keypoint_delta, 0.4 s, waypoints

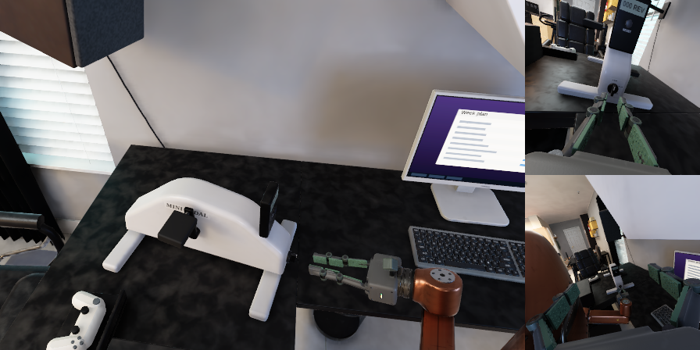R 652 270 270, -89 10 44, 44 -2 90, 138. L 169 724 494, -89 26 39, 40 0 92, 25. Camera 799, 3 66 75, 100 -4 0

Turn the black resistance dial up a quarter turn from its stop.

R500500500 L453510520501500500501500500
